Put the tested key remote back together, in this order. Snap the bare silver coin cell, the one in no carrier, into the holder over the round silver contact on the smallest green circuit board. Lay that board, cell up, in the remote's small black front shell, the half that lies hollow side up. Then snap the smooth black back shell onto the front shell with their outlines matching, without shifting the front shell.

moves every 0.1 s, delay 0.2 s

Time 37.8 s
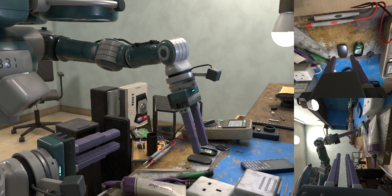C512 R485543365560500580496600503014e397531331 L531562396529594484549500587042e473510443

L501505499
L501510499
L501514499
L501514500
L501511500
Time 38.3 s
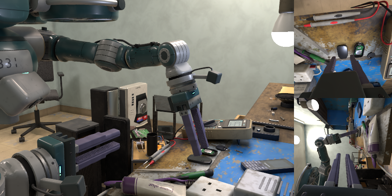C512 R485543365560500580496600503014e397531331 L532563396528595484549500587042e473510442

L500507500500499500483
hold
hold
hold
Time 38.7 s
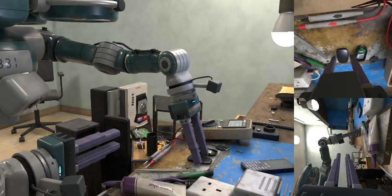C512 R485543365560500580496600503014e397531331 L532568396528595484548500588042e472512441

hold
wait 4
L500497500
L500494500
L500491500500499500500
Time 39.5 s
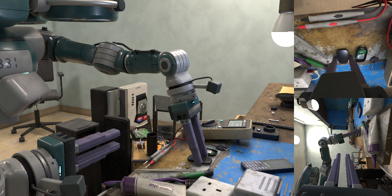C512 R485543365560500580496600503014e397531331 L532569396529595484548500588033e472512441

L499491501500496500500
L497494503499487499500
L494498506499476498500
L490500509498465498500
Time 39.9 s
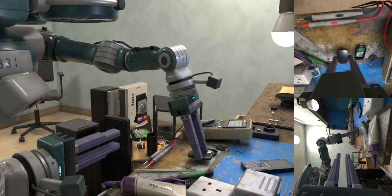C512 R485543365560500580496600503014e397531331 L532566396529594484547500588033e473511442

L487500511496457498500
L487500513495452498500
L487500513495450499500
L487500512494450500500
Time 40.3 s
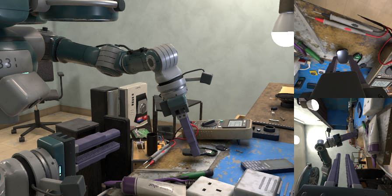C512 R485543365560500580496600503014e397531331 L528565399536593496503503600033e473515446

L487500511493451500500
L489501510493451500500
L491501508493453500500
L494503504493460501500
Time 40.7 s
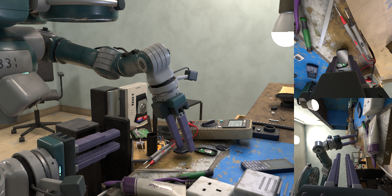C512 R485543365560500580496600503014e397531331 L523565404534593513438511577033e472516442

L497504502494469501500
L499505501497481500500
L500505500499491500500
L501504500
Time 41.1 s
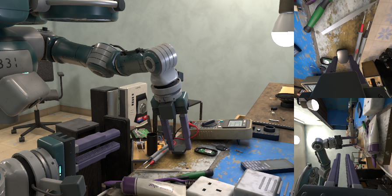C512 R485543365560500580496600503014e397531331 L520566407523595520407515534033e469512435

L501502499499500500514
L501501500500500500506
L500501500500500500500
hold
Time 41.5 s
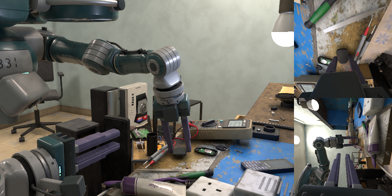C512 R485543365560500580496600503014e397531331 L520567407520596521404516521033e468511432

hold
L500500500497500502500
L500499499493501504500
L500498498486502507500
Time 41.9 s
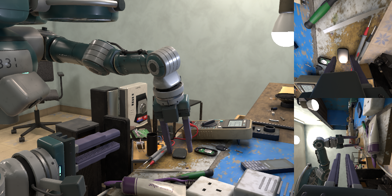C512 R485543365560500580496600503014e397531331 L520568407520596521404516521039e467511432

L499497497480502510500
L499498497476502513500
L500499496474502514500
L500500496476502512500
